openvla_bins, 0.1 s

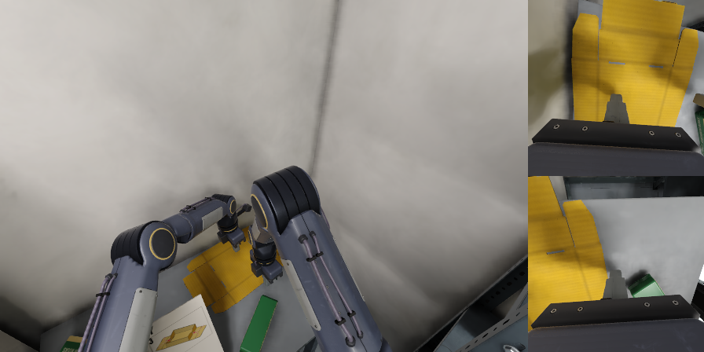R 11 349 795, 6 83 55, 59 42 -69, 0. L -103 268 894, 12 79 60, 62 41 -66, 0. Base. Camera 795, 0 -78 -62

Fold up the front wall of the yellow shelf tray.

127 132 131 128 128 128 1 128 131 130 128 128 128 0 128 128 128
